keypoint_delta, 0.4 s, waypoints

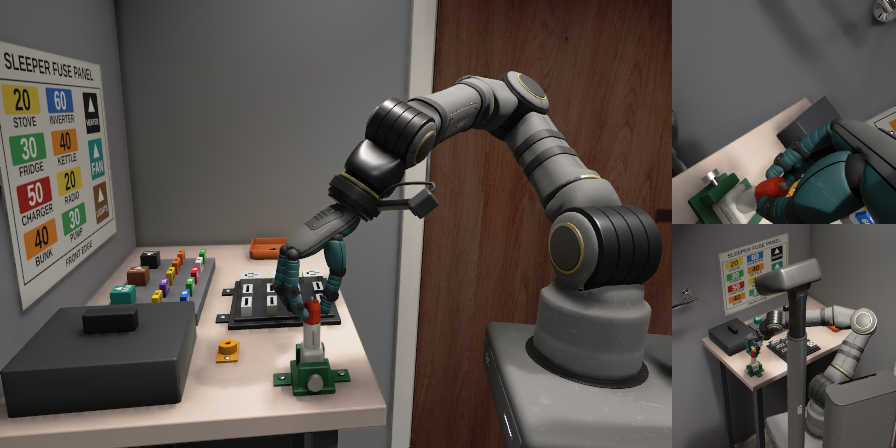R -23 217 487, 0 100 0, -94 0 -34, 13, tips 13 26 104, 20 52 105, 6 51 106. Base. Camera 1188, 0 24 97, 100 -2 0

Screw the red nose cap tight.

R499502499488499480515499523t501510497i499495498m500494498 B500500500
